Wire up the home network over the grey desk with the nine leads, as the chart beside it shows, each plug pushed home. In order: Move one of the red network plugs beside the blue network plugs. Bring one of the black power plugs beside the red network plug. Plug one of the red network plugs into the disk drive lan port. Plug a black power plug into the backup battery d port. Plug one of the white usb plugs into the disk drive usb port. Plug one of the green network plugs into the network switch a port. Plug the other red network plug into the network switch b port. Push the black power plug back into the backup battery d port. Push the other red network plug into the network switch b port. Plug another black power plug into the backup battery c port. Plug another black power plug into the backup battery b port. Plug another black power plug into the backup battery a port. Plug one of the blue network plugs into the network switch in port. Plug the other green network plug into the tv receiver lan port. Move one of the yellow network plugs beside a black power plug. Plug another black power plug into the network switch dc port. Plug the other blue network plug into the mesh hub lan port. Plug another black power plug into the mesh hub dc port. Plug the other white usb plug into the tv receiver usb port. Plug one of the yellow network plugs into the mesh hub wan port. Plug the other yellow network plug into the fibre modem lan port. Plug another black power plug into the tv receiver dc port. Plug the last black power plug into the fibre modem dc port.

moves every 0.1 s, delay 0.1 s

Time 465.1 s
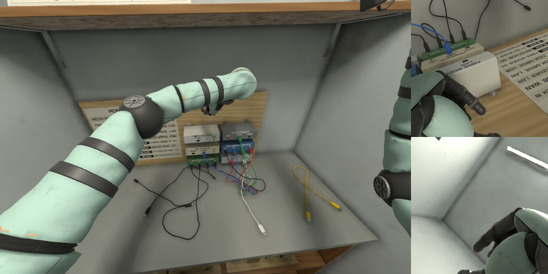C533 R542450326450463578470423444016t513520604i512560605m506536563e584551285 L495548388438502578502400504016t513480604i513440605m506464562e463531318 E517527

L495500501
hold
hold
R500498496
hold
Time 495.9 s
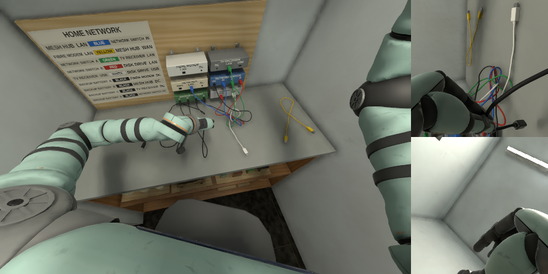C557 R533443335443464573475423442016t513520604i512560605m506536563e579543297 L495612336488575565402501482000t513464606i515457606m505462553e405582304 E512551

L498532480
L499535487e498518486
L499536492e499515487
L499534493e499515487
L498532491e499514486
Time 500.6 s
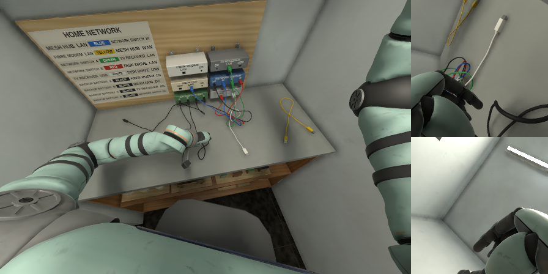C557 R533443335443464573475423442016t513520604i512560605m506536563e579543297 L492626326485594530412501453032t513491605i512430605m505463562e405594295 E512551

L497494500487490492500
L497494500488490492500
L498494500491492494500
L499496499494495495500
L500498499497497497500
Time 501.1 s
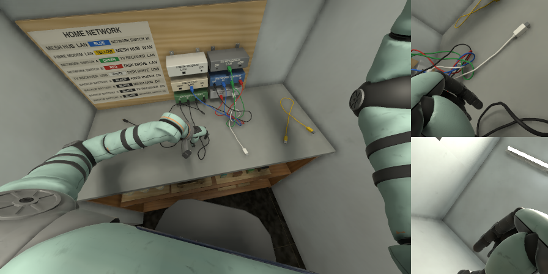C557 R533443335443464573475423442016t513520604i512560605m506536563e579543297 L491624326495600505422500437032t513491605i512430605m505463562e403593295 E512551

hold
hold
L500499502502497502500t500496500i500502500
L499499505505492505500t500494500i500508500
L499500508507488507500i500510500
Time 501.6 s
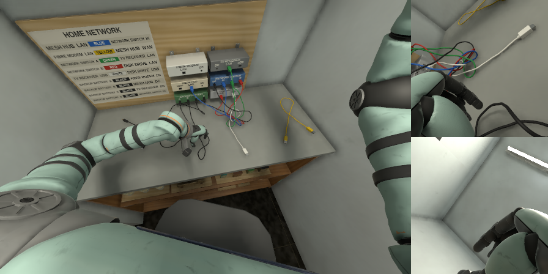C557 R533443335443464573475423442016t513520604i512560605m506536563e579543297 L491624327497600504425500433031t513491605i512431605m505463562e403593295 E512551

L499500510508486509500t500495500i500505500
L499500511509485510500t500496500i500504500
L498501512508484511500t500496500
L498501512507483512500t500499499i500504499
L499501512507484512500t500494499i501507499m500500499
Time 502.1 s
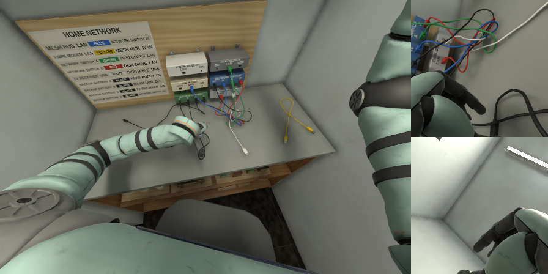C557 R533443335443464573475423442016t513520604i512560605m506536563e579543297 L489625333477596514446499416019t513483605i513440606m505463562e414597298 E512551

L499502512506485512500t500498500i500501500m500500501
L499504511505486511500i500498500m500500501
L499506510504487510500
L499507509504487510500
L499507509503488510500
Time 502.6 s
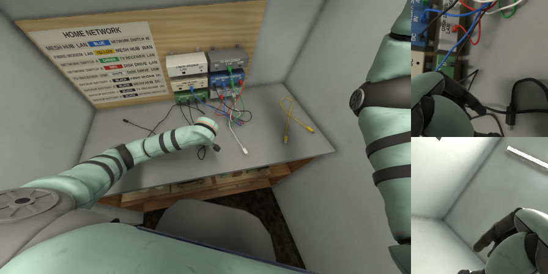C557 R533443335443463573475423442016t513520604i512560605m506536563e579543297 L487627340454588513472499404016t513480604i513441605m505463563e429604298 E512551

L498507510502488510500m500500499
L498507510502488510500
L499507509502489510500e524499501
L498507509501489510500e524497503
L498507509500489509500
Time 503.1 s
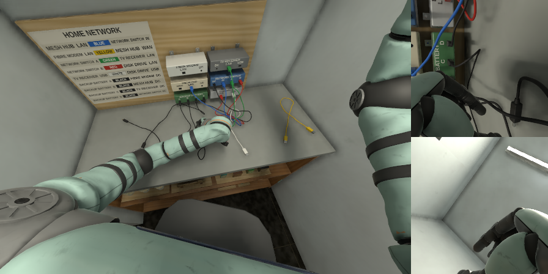C557 R533443335443463573475423442016t513520604i512560605m506536563e579543297 L486631346436577503496500400016t513480605i513441605m505463562e444607296 E512551

L498505508500491507500
L498503506500493506500
hold
L500499499
L499499499500500500500
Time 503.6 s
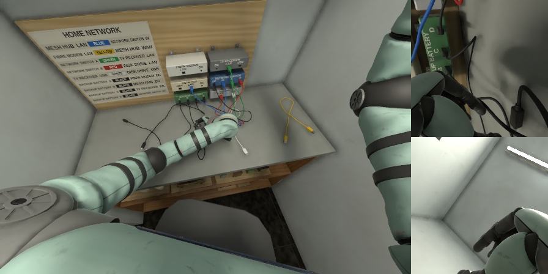C557 R533443335443463573475423442016t513520604i512560605m506536563e579543297 L485634350427568492511500401016t513480605i513441605m505463562e453606296 E512551

hold
hold
L509499501501497500500
L517500502501494499500
L514507501500495499500
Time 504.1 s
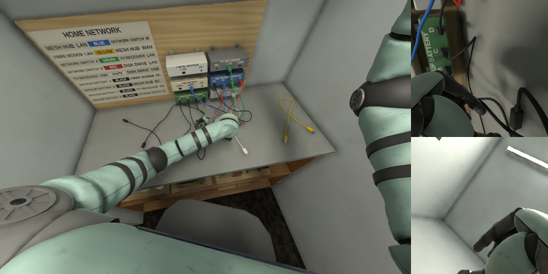C557 R533443335443464573475423442016t513520604i512560605m506536563e579543297 L486635350427568491513500401016t513480605i513441605m505463562e456605296 E512551

L506515499500497500500
L496515498
L488512497500500499500
L486508496
L487505497
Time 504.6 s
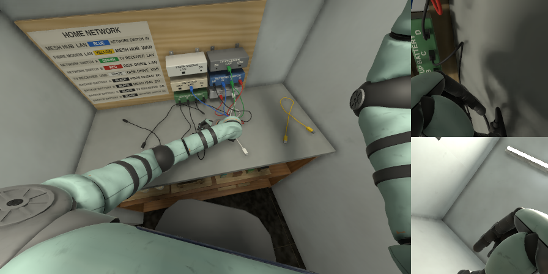C557 R533443335443463573475423442016t513520604i512560605m506536563e579543297 L488642350428568486519500402016t513480605i513441605m505463562e459603296 E512551

L493502498
hold
hold
hold
Lt501495500i500503500
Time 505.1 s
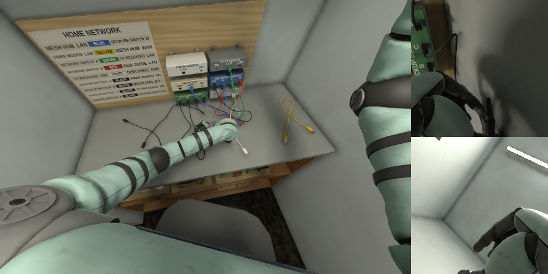C557 R533443335443463573475423442016t513520604i512560605m506536563e579543297 L485643350428568486519500402016t512480604i513441605m505463562e456605296 E512551

L498499499
Lt501495500i500504500
L499499499t501495500i500504500
Lt501495500i500504500e500496504
Lt501495500i500504500
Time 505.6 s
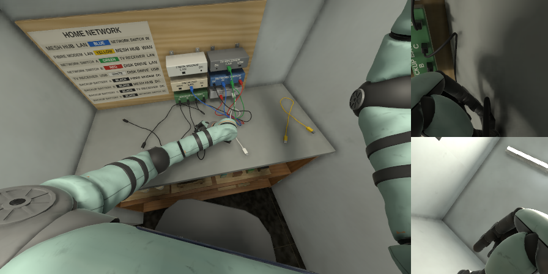C557 R533443335443463573475423442016t513520604i512560605m506536563e579543297 L484643350428568486519500402009t512475605i513444605m505463562e456605296 E512551

Lt501495500i501505500
L501499499t501494500i501505500
L507498500t501494500i501505500
L515498501i500503500
L519497503t501496498i501505498
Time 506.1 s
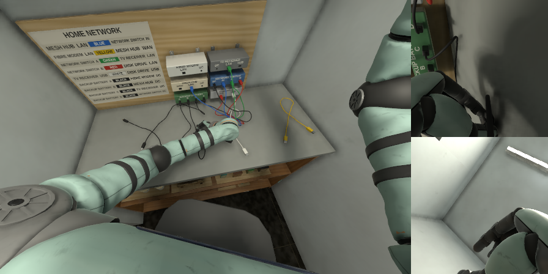C557 R533443335443463573475423442016t513520604i512560605m506536563e579543297 L487643350428568486519500402002t512470605i513448606m505463562e457604297 E512551

L519494503t501492497i501509497m500500498
L514484502t501489496i502512496m500500497
L507473501500501499500t501490496i501509497
L502467501500509499500t501494498i501505499m500500497
L499465504500517500500t501493498i501506498e477498512
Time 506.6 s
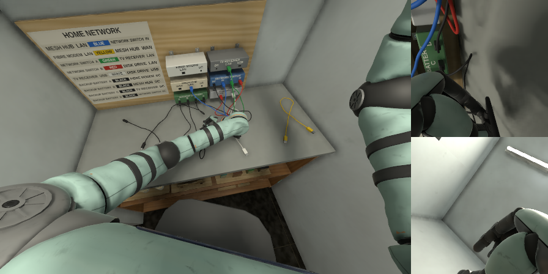C557 R533443335443463573475423442016t513520604i512560605m506536563e578543297 L494635352428569488516500401000t513469605i513449605m505463559e465600298 E512551

L498465506501522501500t501491497i501508497m500500497e470490520
L498467507501525501500i502509497
L499468507500527501500t501489496i502510497m500500497
L499468508499527500500
L498467508499526500500m500500498
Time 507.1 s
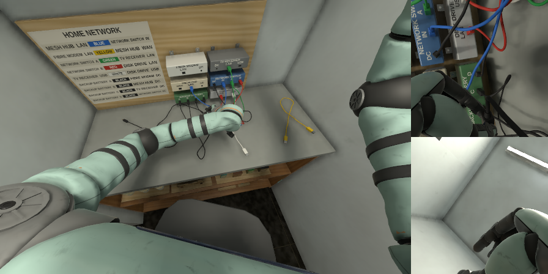C557 R533443335443464573475423442016t513520604i512560605m506536563e579543297 L495617357430568522470501404000t513469604i514449605m506463555e448594307 E512551

L497468507500526501500i501511496m500499498e463461521
L498468507500527500500
L498470509499527500500
L499480512499527500500
L500490515500527500500
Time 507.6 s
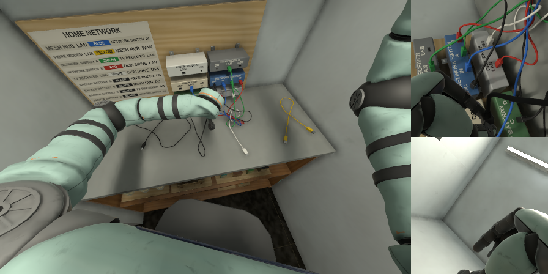C557 R533443335443463573475423442016t513520604i512560605m506536563e579543297 L495602363450568553428500431001t513469604i513450605m506462553e428574317 E512551

L501498518500527500500
L501504521500527500500
L499505524500525499500
L498506525500522499500
L497509523500514499500
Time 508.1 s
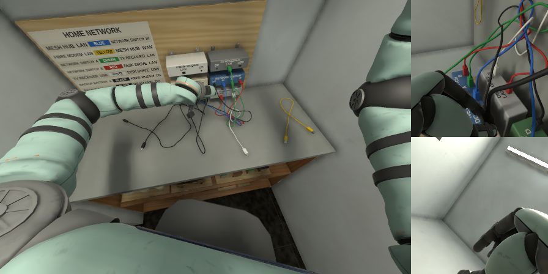C557 R533443335443464573475423442016t513520604i512560605m506536563e579543297 L497603376480568570404500473001t513469604i513450605m506462553e415565316 E512551

L496512520500506499500
L496511515
L497509511
L498505506t501491497i502508497
Lt501494498i501505498
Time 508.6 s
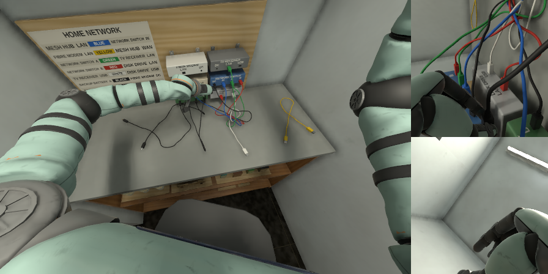C557 R533443335443464573475423442016t513520604i512560605m506536563e579543297 L495609385487568572402501482001t513469604i513450605m506462553e415564316 E512551

Lt500495499i500504499m500500501
Lm500501502
hold
L500498503m500500502
L499498507499499500500
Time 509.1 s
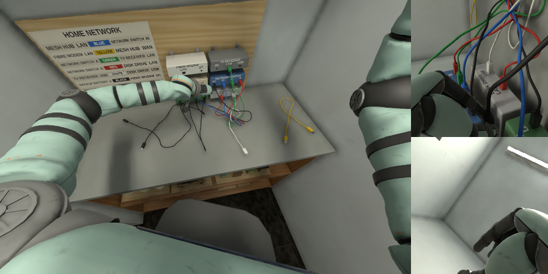C557 R533443335443464573475423442016t513520604i512560605m506536563e579543297 L495609386487568572402501482001t512469605i513448605m506463555e415565316 E512551

L498497508498498500500
L498497507
L498498507
L499498506
L499498503
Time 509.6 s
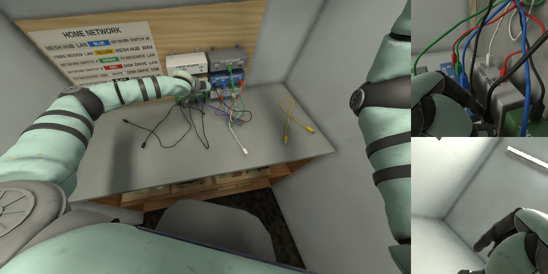C557 R533443335443464573475423442016t513520604i512560605m506536563e579543297 L494609391486570570402500480001t512469605i513448605m506463556e417563317 E512551

L499498502
L500498501
L500498501
L500498501
L499498501
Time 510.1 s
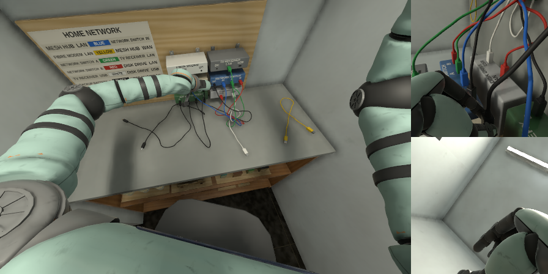C557 R533443335443464573475423442016t513520604i512560605m506536563e579543297 L494609392486570570402500480001t512469605i513448605m506463556e418562317 E512551

L499499501
Lt500495498i501507498
Lt500494498i501508498
Lt500493497i502509497m500500499
Lt500489496i502512496
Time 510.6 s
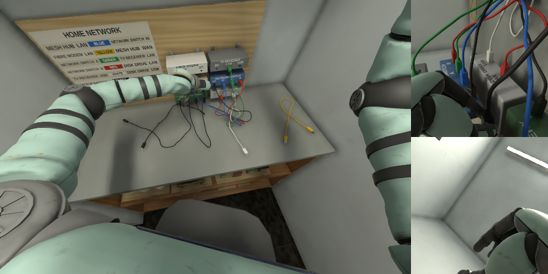C557 R533443335443463573475423442016t513520604i512560605m506536563e579543297 L494609393486570570402500480001t513469604i513449605m506463556e418562318 E512551

L499498501t501483493i503518493
L498498502t502479491i504520491m500500499
L497499503i504520491m500500498
L497499503
L497499504
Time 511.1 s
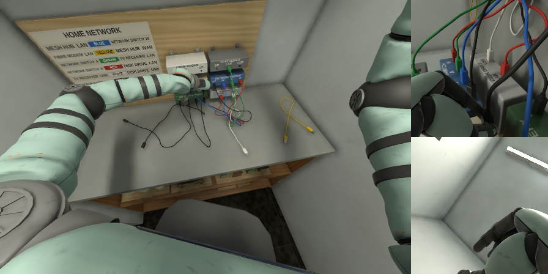C557 R533443335443463573475423442016t513520604i512560605m506536563e579543297 L493609394486570570402500480000t513469604i513450605m506462553e418562318 E512551

L497499505499499501500
hold
hold
hold
hold
L497501504t501478490i504521490
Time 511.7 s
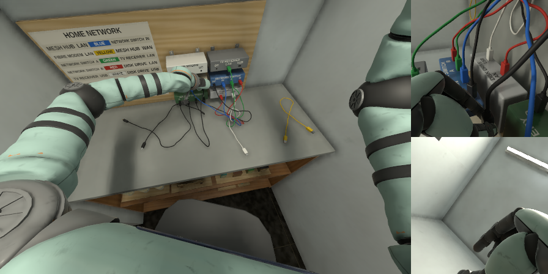C557 R533443335443463573475423442016t513520604i512560605m506536563e579544298 L493609394485570570402499480000t513469604i513450605m506463553e418561319 E512551

L497502505t501477490i504522490
L497502506501500500500
L497502506
L496502507
L496501507
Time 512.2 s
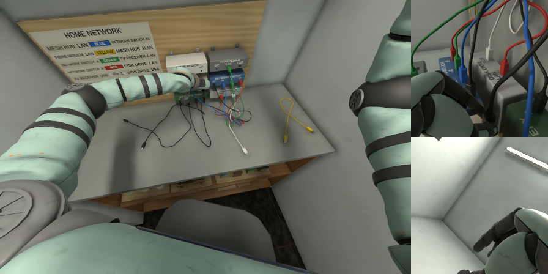C557 R533443335443463573475423442016t513520604i512560605m506536563e579544298 L493609395486570570402500480000t514469604i515450605m506463553e419562319 E512551

hold
hold
hold
L497500507t500474487i503525487
Lt500473486
L497499506t503472486i504526486
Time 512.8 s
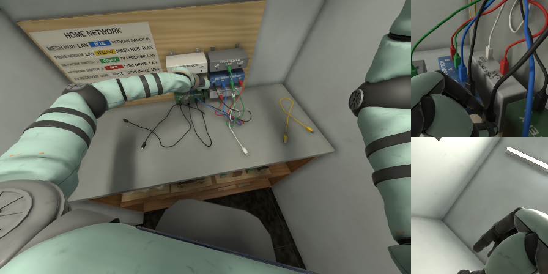C557 R533443335443463573475423442016t513520604i512560605m506536563e579544298 L493609396486570570402500480000t514468604i515450605m506463553e420561320 E512551

hold
hold
L498500505
hold
hold
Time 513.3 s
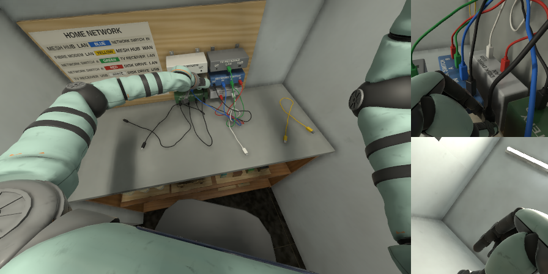C557 R533443335443463573475423442016t513520604i512560605m506536563e579544298 L493609397486570570402500480000t515469604i514451604m506463553e420561320 E512551

L498499502
L499499499t501472486
L501498497i505526487
L501498495
hold
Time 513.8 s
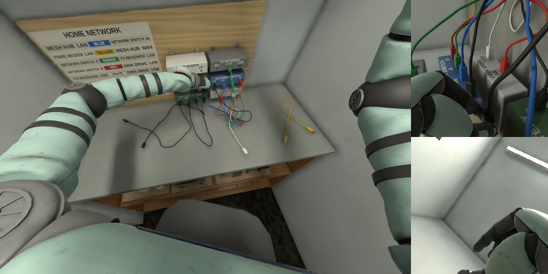C557 R533443335443464574475423442016t513520604i512560605m506536563e579543297 L493609395485570570402499480000t514469604i513451605m506463553e419561318 E512551

Lt503475488i505524488
L502497497t502483493i503517493m500499499
Lt501486495i502514495
Lt501488496i502512496
Lt501495499i501504499m500501501
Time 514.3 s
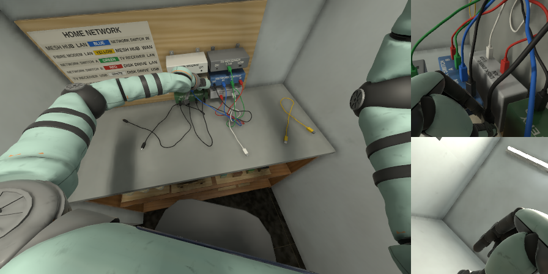C557 R533443335443464573475423442016t513520604i512560605m506536563e579543296 L494609395485570570402500480001t513470605i513450605m506462552e419562318 E512551

Lt500499500i500499500
Lt500500499i500499500
Lt500501499i500498500
L500498498t500501499i500498500
Lt500506500i499494500m500500501
Lt500510500i499493500m500500502
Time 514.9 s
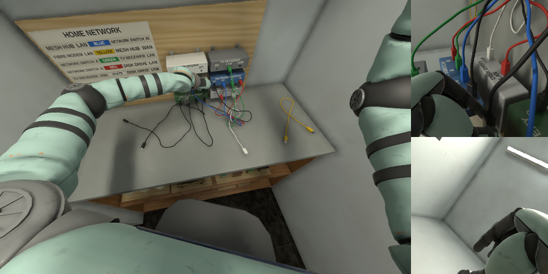C557 R533443335443464573475423442016t513520604i512560605m506536563e579543297 L494609394485570570402500480005t512472604i513447605m506463553e419562318 E512551

Lt501508500i500495500m500501506
Lt500504500m500500506
Lt500501500i500499500m500500505
Lm499500504
L500497498
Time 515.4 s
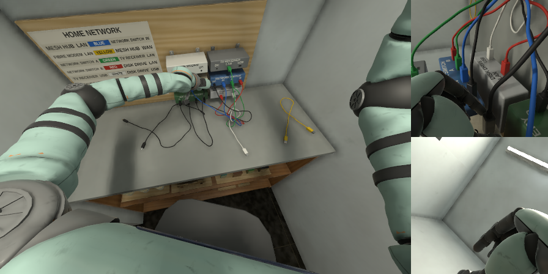C557 R533443335443464573475423442016t513520604i512560605m506536563e579543297 L494609394485570570402500480016t513481604i513441605m506463560e419561318 E512551

L501492495
L502485491
L503479483e494488500
L504476476
L504480477
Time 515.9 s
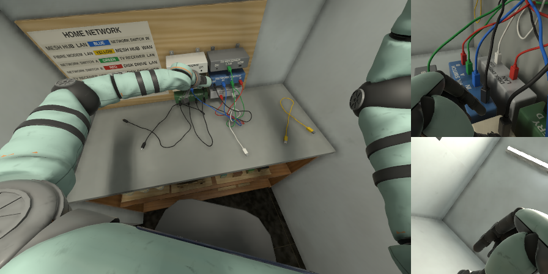C557 R533443335443464573475423442016t513520604i512560605m506536563e579543297 L495602389485570570402500480016t513481604i513441605m505464562e417558318 E512551

L503486483
L501492491
hold
hold
hold
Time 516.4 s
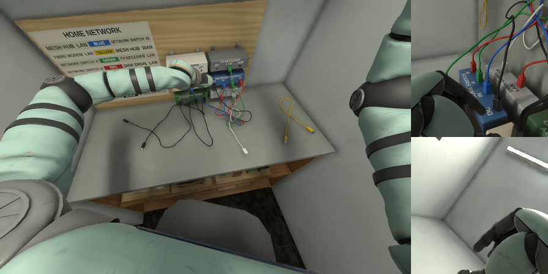C557 R533443335443464573475423442016t513520604i512560605m506536563e579543297 L495597383485570570402500480016t513481604i513441605m505464562e414556317 E512551

L503487497498500500500
L506474496496500500500
L510461495493500499500
L515452495490500498500
L523453494483500497500
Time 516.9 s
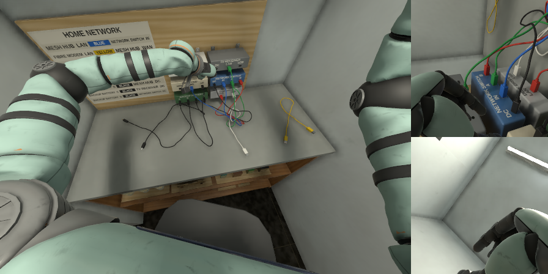C557 R533443335443463573475423442016t513520604i512560605m506536563e579543297 L499585382486575564402499480016t513481604i513441605m505464562e416548318 E512551

L531459493477500495500
L535467492474501494500
L536475491473501495500
L534479491474500495500
L531482492477500495500
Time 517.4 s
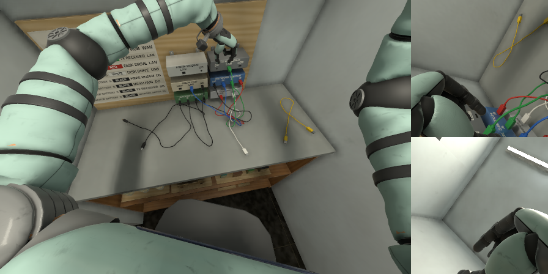C557 R533443335443464574475423442016t513520604i512560605m506536563e579543297 L517567377494597524402498481016t513481604i513441605m505464562e435535322 E512551

L523486494483501496500
L515490495489500497500
L506495497495500498500
L500498498499500499500
hold
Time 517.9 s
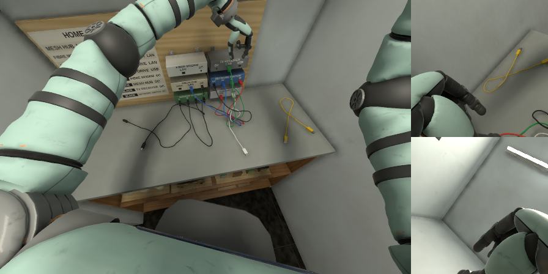C557 R533443335443463573475423442016t513520604i512560605m506536563e579543297 L526562375499600500402499482016t513481604i513441605m505464562e453533322 E512551

hold
hold
hold
L500498498 B500500503
B500498510
B500495520
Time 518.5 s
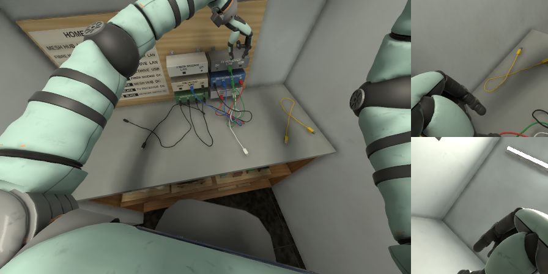C557 R533443335443463573475423442016t513520604i512560605m506536563e579543296 L526562375500600500402500482016t513481604i513441605m505464562e453533322 E512551

B499493531
B499491541
B499489550
B498487558
B498485564
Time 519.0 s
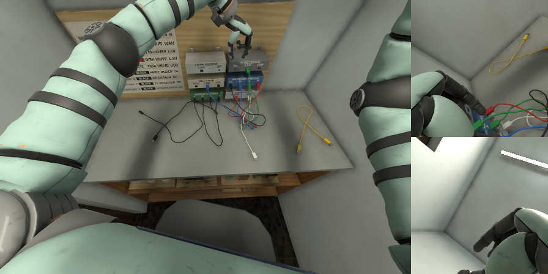C557 R533443335443463573475423442016t513520604i512560605m506536563e580543295 L526562375500600500402500482016t513481604i513441605m505464562e455533323 E512551

B499484570
B499484574
B499483576
B499483577
B499483576
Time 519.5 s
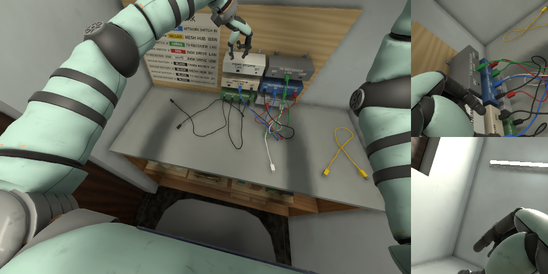C557 R533443335443464573475423442016t513520604i512560605m506536563e580543295 L526562375500600500402500482016t513481604i513441605m505464562e455533323 E512551

B498483574
B498485570
B499486564
B499487557
B499489549
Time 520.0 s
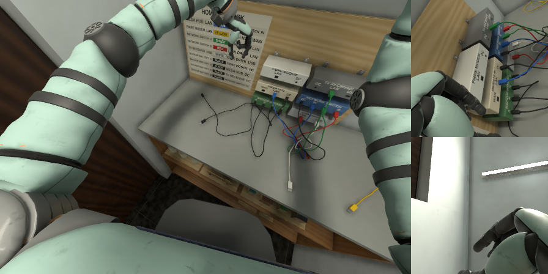C557 R533443335443463573475423442016t513520604i512560605m506536563e580543295 L526562375500600500402500482016t513481604i513441605m505464562e455533323 E512551

B499491541
B499493531
B499495521
B500498510
hold
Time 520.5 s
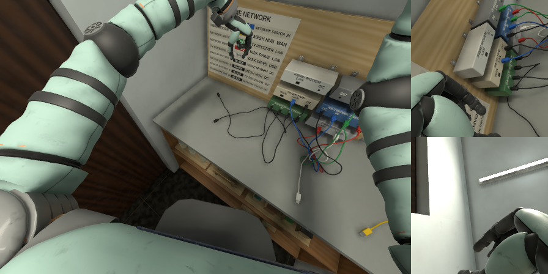C557 R533443335443463573475423442016t513520604i512560605m506536563e579543296 L526562375500600500402500482016t513481604i513441605m505464562e453533322 E512551

hold
hold
hold
hold
R500500498 L499500498
